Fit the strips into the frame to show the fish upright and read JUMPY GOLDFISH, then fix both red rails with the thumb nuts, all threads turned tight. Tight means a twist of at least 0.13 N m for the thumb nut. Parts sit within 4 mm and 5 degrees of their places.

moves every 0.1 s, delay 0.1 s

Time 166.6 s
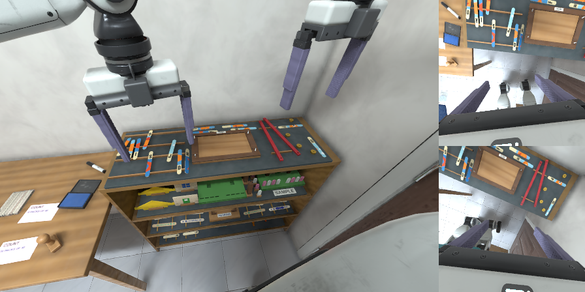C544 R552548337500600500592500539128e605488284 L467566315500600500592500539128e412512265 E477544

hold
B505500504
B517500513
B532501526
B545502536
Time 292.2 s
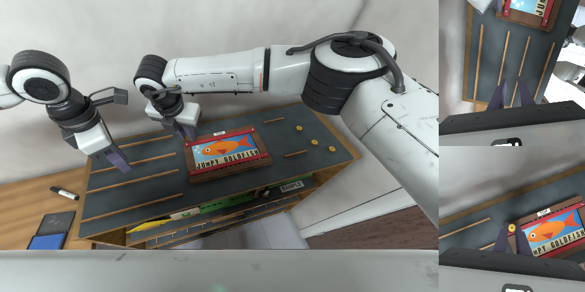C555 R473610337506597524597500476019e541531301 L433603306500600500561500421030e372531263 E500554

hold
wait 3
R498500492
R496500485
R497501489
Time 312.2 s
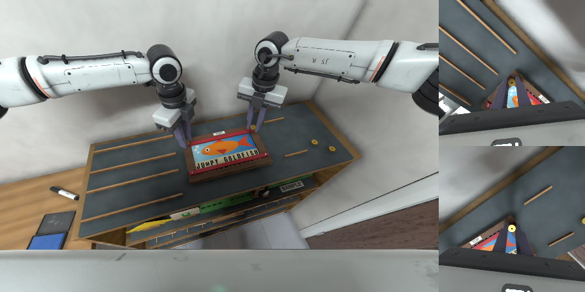C555 R530612349500600500585500448019e585532299 L472612332501600500550500586020e406536296 E500554

R500501501501558500500 L500500500500558500500e500499500
R500501501501558500500 L500500500501559500500
R500501502501558501500 L500500500501559500500
R500501502501559500500 L500500500500558500500e500499500
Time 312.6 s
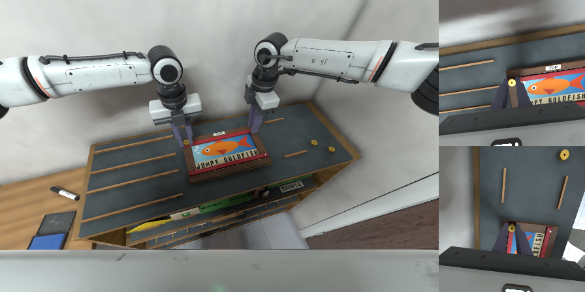C555 R530612349500600500503500400019e585532300 L472613332500600500600500504020e407536296 E500554

R500501502501559500500 L500500500500558500500
R500501502501558500500 L500500500500558500500
R500501502501558500500e500497500 L500500500500558500500e500498501
R501501502501559500500 L499500500500558500500
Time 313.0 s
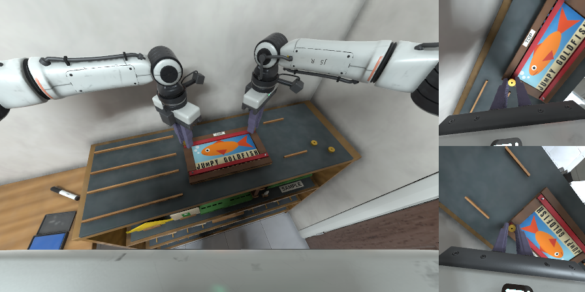C555 R530613349500600500431500427019e585532300 L472613332501600500574500433020e407536296 E500554

R501501502501559500500 L499500500500559500500
R501501502501558500500 L499500500500559500500e499497500
R501501501501558500500e500496500 L499500500501558500500
R501501501501558500500 L499500500501558501500
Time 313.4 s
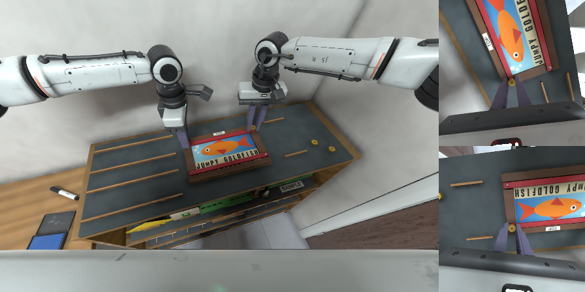C555 R530612349500600500402500519019e585530300 L472612332501600500483500401020e407534296 E500554

R501501501500558500500 L499500500500558501500
R501501501500559500500 L499500500500558500500
R501501501500559499500 L499500500500558500500e498499499
R501501501500556499510 L500500500500557500510
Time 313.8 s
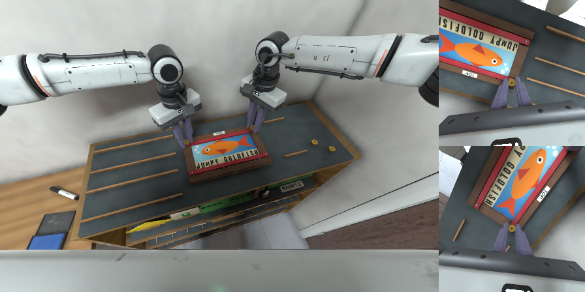C555 R530612349500600500453500588019e585529300 L472612332500600500413500450020e407535296 E500554

R501501501500546500508 L500500501500546500508
R501501501500531500500 L500500501500531500500
R501501501500505499500 L500500500500505500500
R499500500500480500500e499498500 L500500500500480500500e500497500
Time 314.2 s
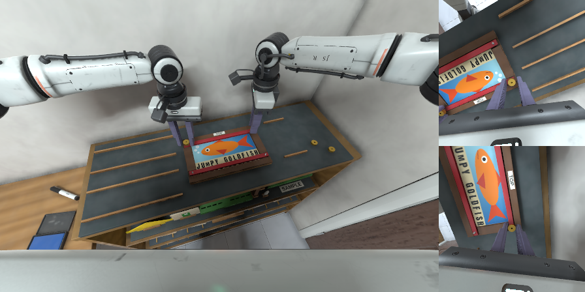C555 R530612349500600500508500600029e585529300 L472612332500600499400500506030e407535296 E500554

R499500500500460500500 L500500500500460500500
R499500500500448500500 L500500500500448500500
R499500500500443500500 L500500500500443500500
R500500500500441500500 L500500500500442500500e499497500
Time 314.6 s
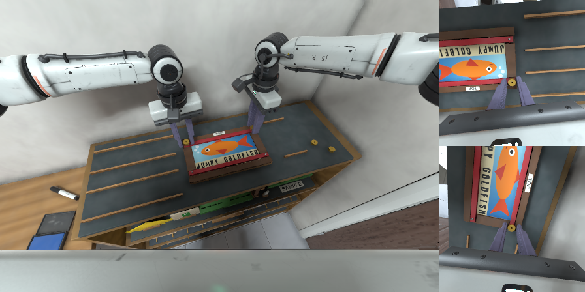C555 R530612349500600500447500585027e584529300 L472612332500600500416500445028e407535296 E500554

R501500500500441500500 L500500500500441500500
R500500500500442500500 L500499500500441501500
R500500500500442500500e500498500 L500500500499442500500
R500500500500442500500 L500501500500442500500
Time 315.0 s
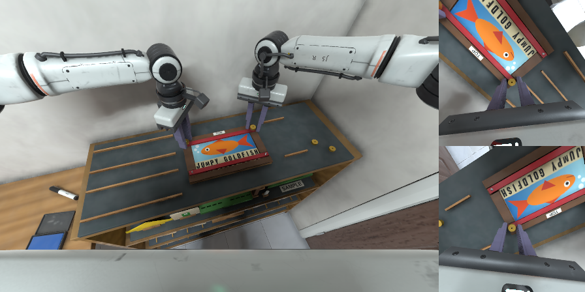C555 R530612349500600500401500512027e585530300 L472612332500600500490500400028e407534296 E500554

R500500500500442500500 L500500500500442500500
R500501500500442500500 L500500500500442500500e500501500
R500500500500442500500 L500500500500441500500
R500499500500441500500 L500500500499441500500e500499500
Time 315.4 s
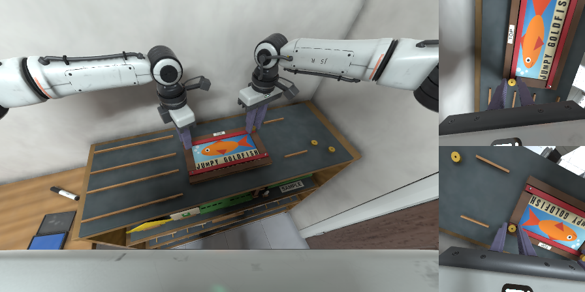C555 R530613349500600500428501431027e585531300 L471613332500600500571500430028e407536296 E500554

R500500500500441500500 L500500500499442500500
R500500500500442500500 L501500500500442500500
R500500500499442500500 L501500500500442500500e500500500
R500500500500442500500 L500500500500442500500
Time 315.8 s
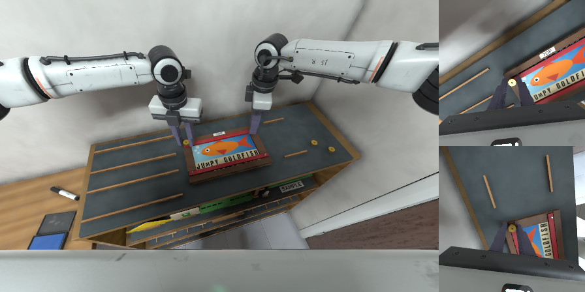C555 R530613349500600501498501400027e585532299 L472613332500600500600500500028e407536296 E500554

R500500500500442500500e502501498 L500500500500442500500e500498500
R501500500500442500500 L500500499500442500500
R500500501500442499500 L500500500500441500500
R500500500500444499490 L499500501500443500490e498500499
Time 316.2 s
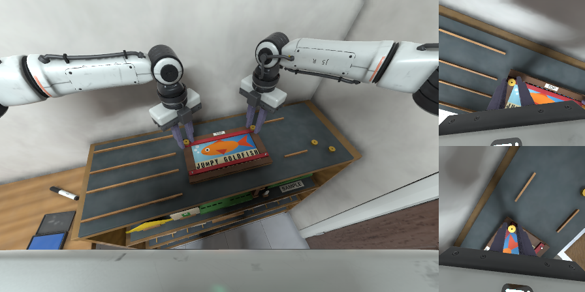C555 R530612349500600500576501435027e586532299 L472612332500600500563500577028e407535296 E500554

R500500500500454500500 L500500500500454500500
R500500500500467500500 L500500500500467500500
R500500500500482500500 L500500500500483500500
L500500500500495500497
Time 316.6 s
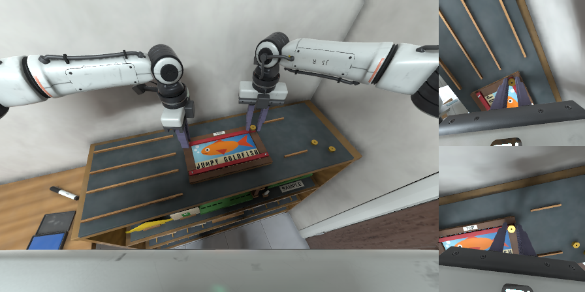C555 R530612349500600501600500499027e586533299 L472612332500600500498500600019e407535296 E500554

hold
hold
hold
hold
R500500500500512500500 L500500500500512500500
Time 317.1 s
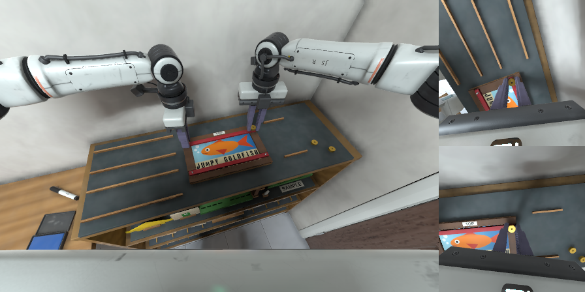C555 R530612349500600500600500504019e586533299 L472612332500600500494500600019e407536296 E500554

R500500500500526500500 L500500500500526500500
R500500500500541500500 L500500500500541500500e500498500
R500500500500553500500 L500500500500553500500
R500500500500557500500 L500500500500558500500
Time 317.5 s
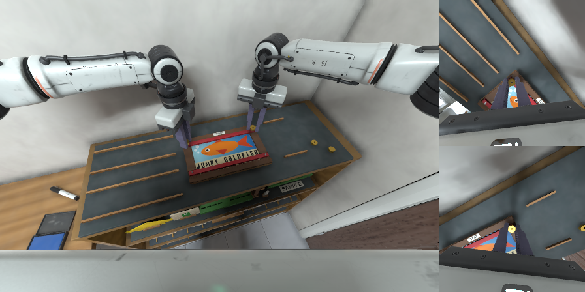C555 R530613349500600500585500448019e585533299 L472613332500600500550500586019e407536296 E500554

R500500500500558500500 L500500500500558500500e500498500
R500500500500559500500 L500500500500558500500
R499500500500559500500 L500500500500558500500
R499500501500558500500e499496500 L500500500500558500500e499500500
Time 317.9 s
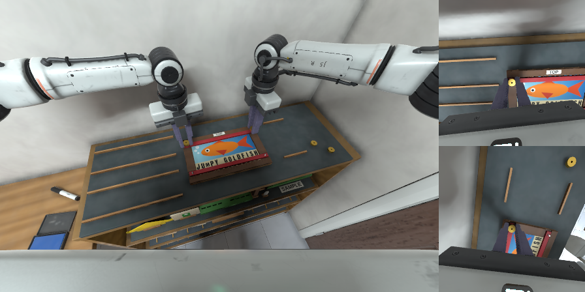C555 R530613349500600500524500403019e585534300 L472613332500600500596500527019e407536296 E500554

R499500501501558500500 L500500500500559500500
R500500501501558500500 L500500500500559500500e500499500
R500500501500558501500 L500500500500558500500
R500500501501559501500 L500500500500558500500
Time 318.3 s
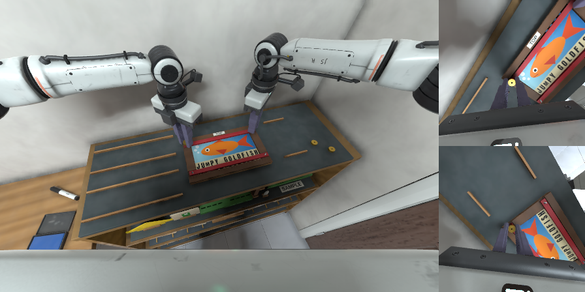C555 R530613349500600500431500427019e585532300 L472613332500600500574500433019e407536296 E500554

R500500501501559500500e502500499 L500500500500558500500e500498500
R500500501500558500500 L500500500500558500500
R501500501500558500500e499496500 L500500500500559500500
R501500501500558500500 L500500500500559500500e500499500
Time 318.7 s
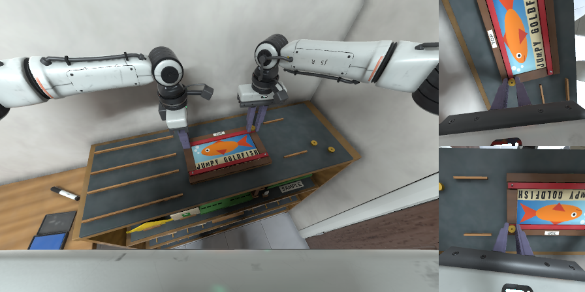C555 R530613349500600500400500496019e585532300 L472613332500600500506500400019e407536296 E500554

R501500501500558499500 L500500500500558500500
R501500501500559499500 L500500500500558500500
R501500500500559500500 L499500500500558500500e499499500
R502500500500558500500e500497500 L499500500500558500500
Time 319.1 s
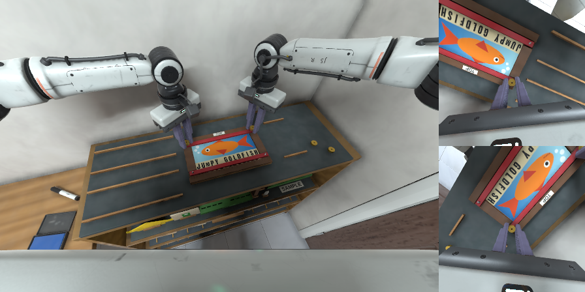C555 R530613349500600500435500576019e584530300 L472613332500600500426500433019e407536296 E500554

R502500500500556499508 L500500500500557500508
R502500500500546499500 L499500500500546500500
R502500499500531499500 L499500500500531500500
R501500499500506499500 L499500500500505500500
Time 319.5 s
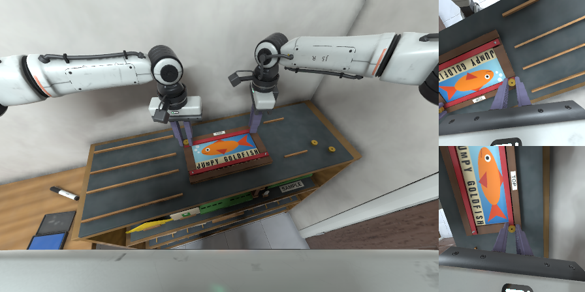C555 R530613349500600500508500600027e584528300 L472613332500600500400500506027e407535296 E500554

R499500499500480500500 L500500500500480500500
R499500500500460500500 L500500500500460500500e501497501
R500500500500447500500 L501500500500448500500
R501500500500442500500 L501500500500443500500
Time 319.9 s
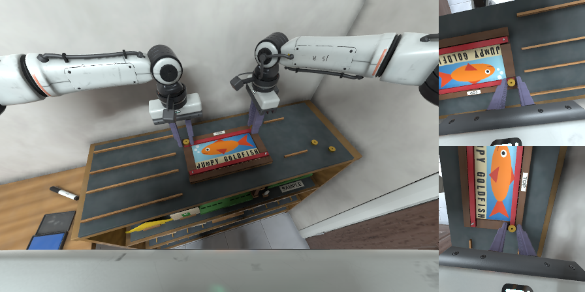C555 R530612349500600500457500590027e585529300 L472612332500600500411500455027e407534296 E500554

R501500500500442500500e501501500 L500500500500442500500
R500500500500442500500 L499500500500441500500
R499500500500442500500 L500500500500441500500
R500501500500442499500 L500500500499442500500e501499501
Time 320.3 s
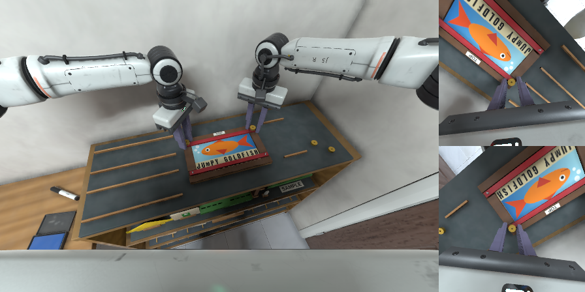C555 R530613349500600500403500523027e585531300 L472613332500600500479500402027e407536296 E500554

R500500500500441500500e500501500 L501500500499442500500
R500499500500441500500 L500500500500442500500
R500500500500442500500 L500500500500442500500
R500501500500442500500 L500501500500442500500
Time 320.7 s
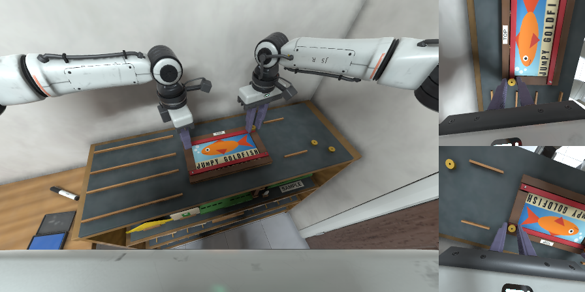C555 R530613349500600500415500448027e585531300 L472613332500600500554500416027e407534296 E500554

R500500500500442500500 L500500500500441500500
R500500499500442500500 L500500499499441500500e500500500
R500500500500442500500 L500500500499442500500
R500500501500442500500 L500500500500442500500
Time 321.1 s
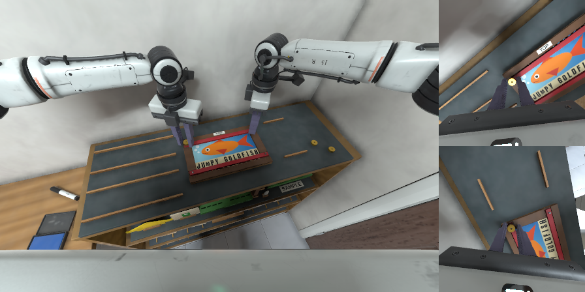C555 R530613349500600500497500400027e585533299 L472613332500600500600500500027e407536296 E500554

R500500500500442500500 L500500500500442500500e500499500
R500500500500441500500 L500500500500442500500
R500500500500441500500 L501500500500442500500
R500501500500442499500 L500500500500442500500e499498500
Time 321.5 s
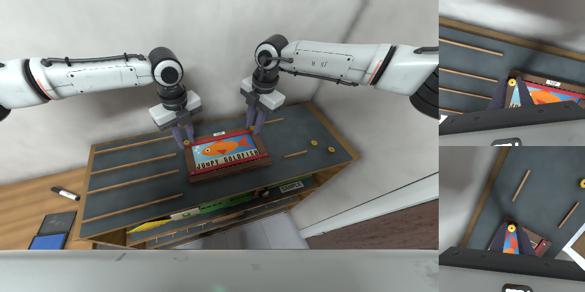C555 R530613349500600500569501427027e585534299 L472613332500600500571500570027e407536296 E500554

R500500500500444499490e499500500 L500499501500443500491
R500499500500454500500 L500499500500454500500
R500499500500467500500 L500500500500467500500
R501501500500482500500 L500501499500482500500
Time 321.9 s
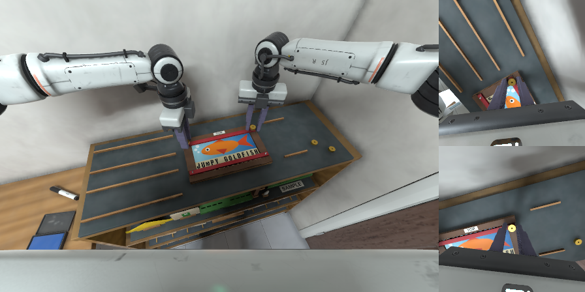C555 R530612349500600500600500499021e586533299 L472612332500600500499500600019e407535296 E500554

L500501500500494500497
hold
hold
L500501500500501500496
L500501500500501500508
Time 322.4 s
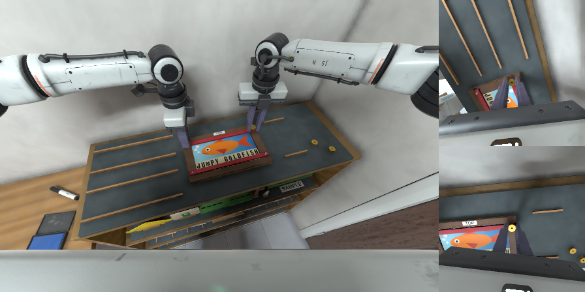C555 R530612349500600500600500504019e586533299 L472612332500600500493500600019e407535296 E500554

hold
hold
R500500500500513500500 L500501500500512500500
R500500500500527500500 L500501500500527500500
R500500500500541500500 L500501500500541500500
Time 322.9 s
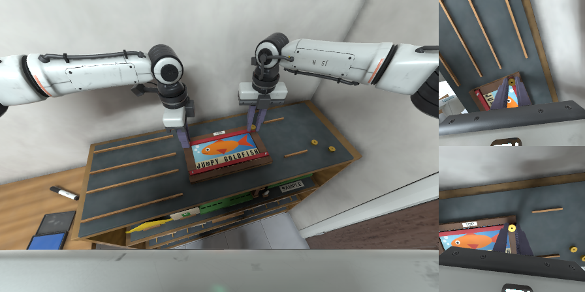C555 R530612349500600501600500491019e586533299 L472612332500600500507500600019e407535296 E500554

R501500501500552500500 L500501500500553500500
R501500500500557500500 L500501500500558500500e498499499
R501500500500559500500 L500501500500559500500
R501500500500559500500e499495500 L499501500500558500500
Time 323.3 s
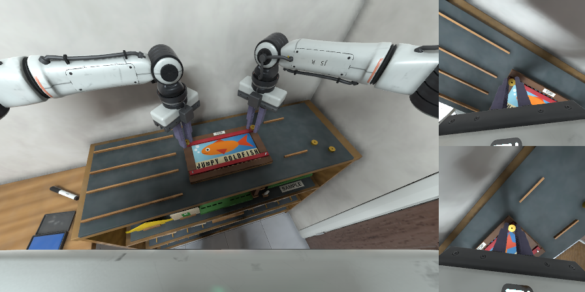C555 R530612349500600501572500431019e585533299 L472612332500600500568500573019e407535296 E500554

R501500500500559500500 L499501500500558500500
R501500500500558500500 L499501499500558500500e500499500
R501500500500558500500 L499501499500558500500
R501500499500559500500 L499501499500559500500
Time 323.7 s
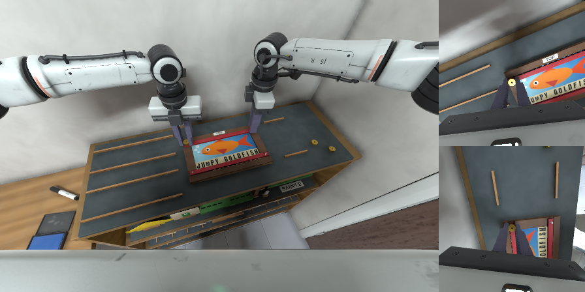C555 R530613349500600500491500400019e585532300 L472612332500600500600500494019e407536296 E500554

R501500499500559500500 L499501500500559500500e501498501
R501500499500558500500 L499501500500558500500
R501500499500558500500 L499501500500558500500
R501500499500558500500e500493500 L499501500500558500500e500499500
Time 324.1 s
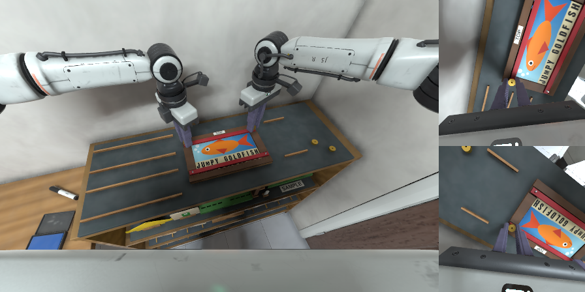C555 R530612349500600500411500454019e585531300 L472611332501600500548499412019e407534296 E500554

R500500499500558500500 L499501500501558500500
R500500500500558500500 L499501500501558500500
R500500500500558500500 L499501500500558500500
R500500500500559500500 L499501500500559500500e499497500
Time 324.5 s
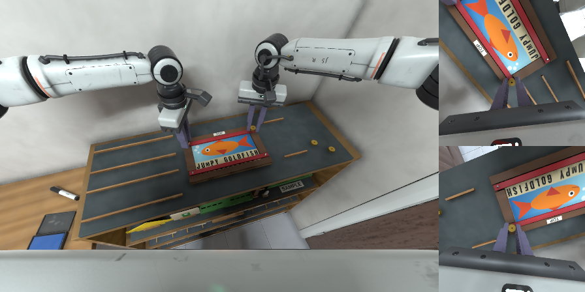C555 R530613349500600500408500540019e585530300 L472613332500600500462500407019e407536296 E500554

R499500500500559500500 L499501500501559500500
R499500500500558500500 L499501500501558500500
R499500500500556500508 L499501500500556500510
R499500501500546500500e497494501 L499501500500546500508e500498501
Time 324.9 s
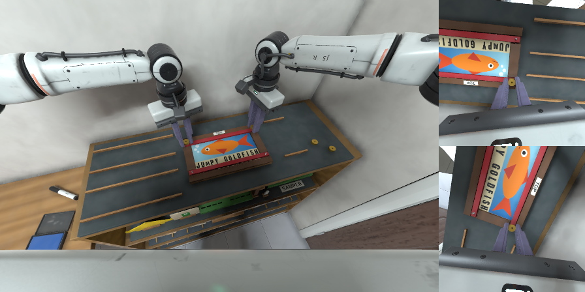C555 R530612349500600500463500593019e585529300 L472612332500600500408500461019e407534296 E500554

R499500501500531500500 L499501500500531500500
R499500501500505500500 L500500501501505500500
R500501500500480500500 L501500500500480500500
R500500500500460500500 L501499500500460500500
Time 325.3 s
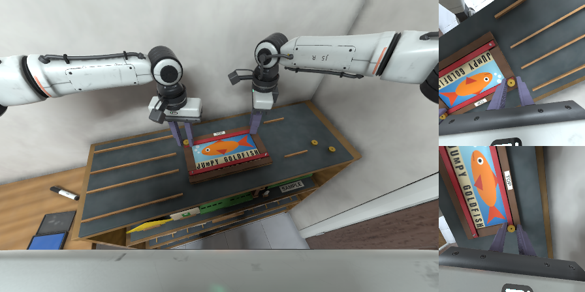C555 R530613349500600500506500600027e584528300 L471613332500600500400500503027e407535296 E500554

R500500499500448500500 L500499500500448500500e500500500
R500500500500443500500 L500500500500443500500
R500500500500441500500 L500500500500442500500e501498501
R500500500500441500500 L500500500500441500500
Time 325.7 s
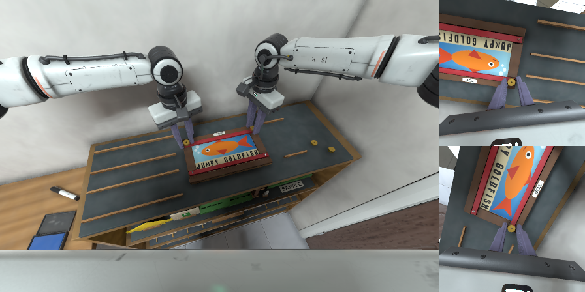C555 R530613349500600500430500571027e584530300 L472613332500600500430500428027e407535296 E500554

R500500500500442500500 L500500500500441500500
R500500500500442500500 L500500500500442500500e500499500
R501500500500442500500 L500500500500442500500
R501500500500442500500 L501500500500442500500
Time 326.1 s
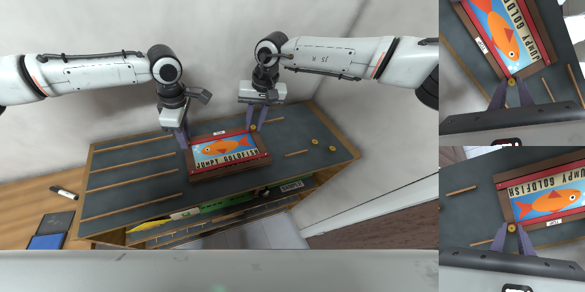C555 R530612349500600500401500490027e585531300 L472612332500600500512500401027e407535296 E500554

R500500500500442500500 L500501500499442500500e500500500
R499500500500442500500 L500500500499442500500
R500500500500441500500 L500499500500441500500
R500500500500441500500 L500500500500441500500e500501500
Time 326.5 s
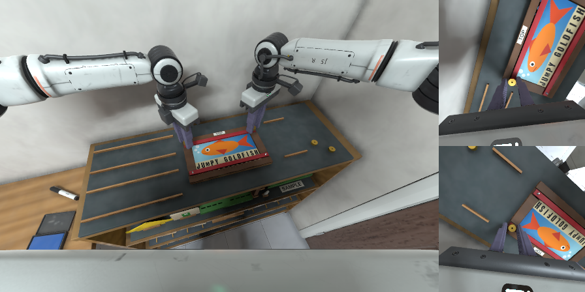C555 R530613349500600500445500416027e585532300 L472612332500600500585500447027e407535296 E500554

R500500500500442500500 L500500500500442500500
R500501500500442500500 L500500500500442500500e500499500
R500501500500442500500 L500500500500442500500
R500500500500442500500 L500500500500442500500
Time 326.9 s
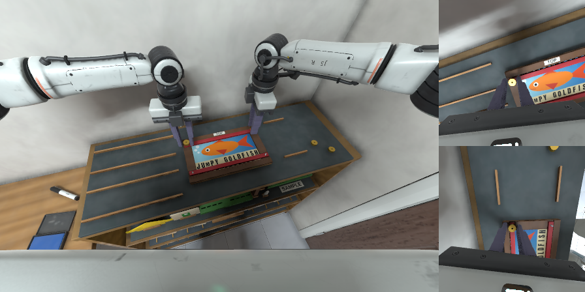C555 R530613349500600500520500402027e585533299 L472613332500600500598500522027e407536296 E500554

R500499500500442500500 L500501500500442500500e500501500
R500500500500442500500 L500500500500441499500
R500500500500443499490e500498500 L501499500500443499491e499497500
R500500500500454499500 L500500500500454500500
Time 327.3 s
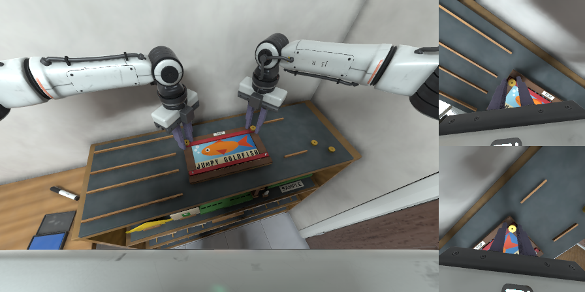C555 R530613349500600501588501453027e586534299 L472613332500600500544500590027e407536296 E500554

R500500500500467500500 L500500500500467500500
R500500500500482500500 L500500500500483500500
R500500500 L500500500500495500497
hold
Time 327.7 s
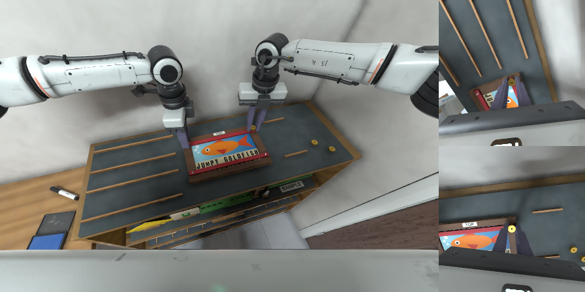C555 R530613349500600501600500504019e586533299 L472612332500600500494500600020e407535296 E500554

hold
hold
hold
R500500500500512500500 L500500500500512500500
R500500500500527500500 L500500500500527500500
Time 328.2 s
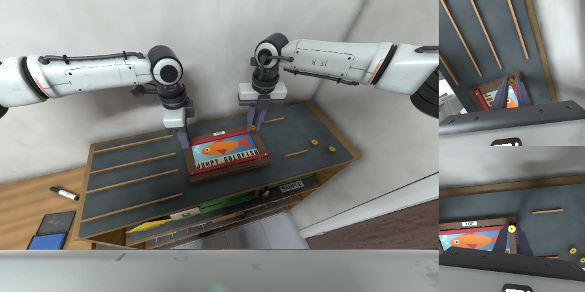C555 R530613349500600501600500497019e585533299 L472612332500600500501500600020e407535296 E500554

R500500500500541500500 L500500500500541500500
R500500500500552500500 L500500500500552500500e500499500
R500500500500558500500 L500500500500557500500
R500500500500559500500 L500500500500558500500
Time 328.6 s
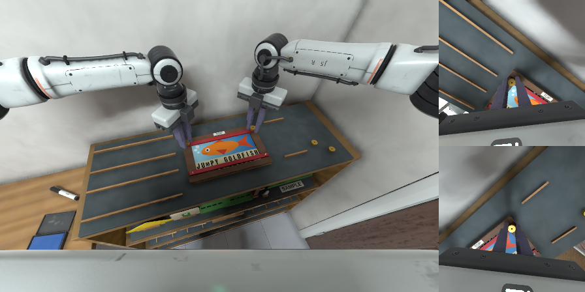C555 R530613349500600500579500439019e585533299 L472613332500600500559500581020e407536296 E500554

R500500500500558501500 L500500500500559500500e500499500
R500500500500558501500 L500500500500559500500
R500500501500558500500e499495500 L500500500500558500500e501497501
R500500501500558500500 L500500500500558500500
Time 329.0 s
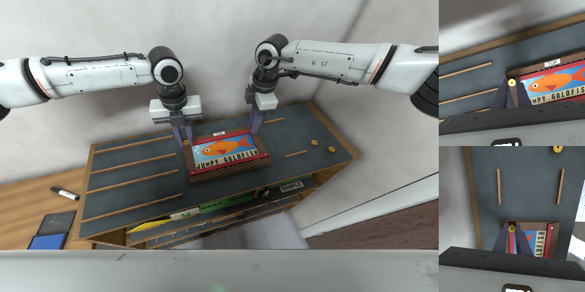C555 R530613349500600500491500400019e585532300 L472613332500600500600500493020e407535296 E500554

R500500501501559500500 L500500500500559500500
R500500501501559500500 L499500500500559500500e498499499
R500500501500558500500 L499500500500558500500
R500500501500558500500 L499500500500558500500
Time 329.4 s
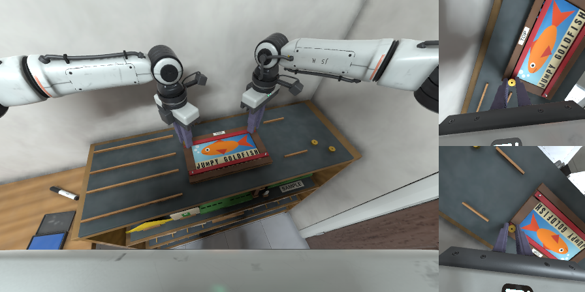C555 R530613349500600500424500435019e585531300 L472613332500600500566500425020e407535296 E500554

R500500501501558500500 L499500500500558500500e500499500
R500500501501558500500 L499500500501558500500
R501500501500559500500 L499500500501558500500
R501500501500559500500 L499500500500558500500e501498501
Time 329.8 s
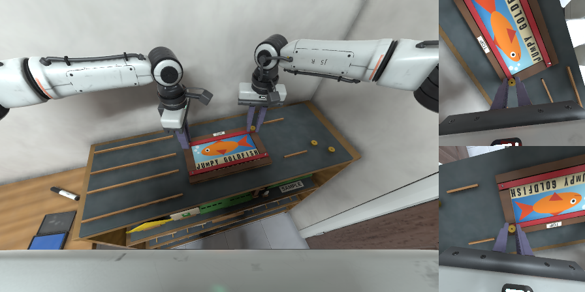C555 R530613349500600500402500518019e585531300 L472613332500600500484500401020e407536296 E500554

R501500501500558500500e499495500 L499500500500558500500
R501500501500558500500 L499500500500559500500
R501500501500559499500 L499500500500559500500
R501500500500557499508 L500500500501556500508
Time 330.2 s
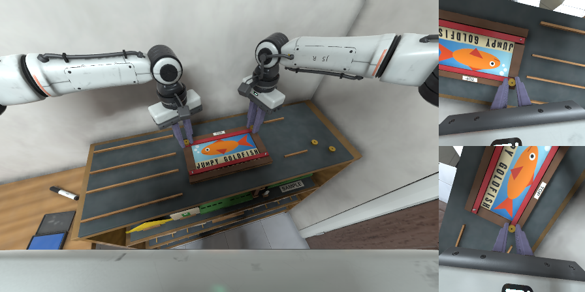C555 R530613349500600500463500593019e584529300 L472612332500600499408500461020e407535296 E500554

R501500500500546499500 L500500500501546500500e500499500
R501500500500531500500 L500500500500531500500
R501500500500505500500 L500500500500505500500
R500500499500480499500 L500500500500480500500
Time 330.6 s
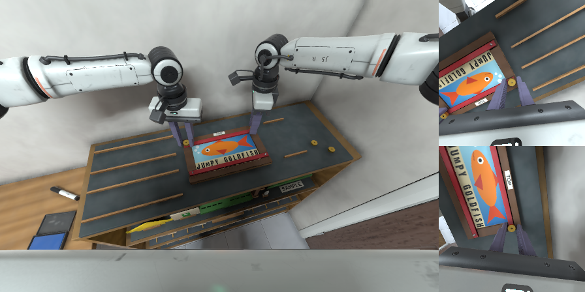C555 R530613349500600500509500600027e584528300 L472613332500600500400500506028e407535296 E500554

R500500500500460499500 L500500500500460500500e501498501
R499500500500447500500 L500500500500447500500
R500500500500443500500 L500500500500443500500
R500500500500442500500 L500500500500442500500
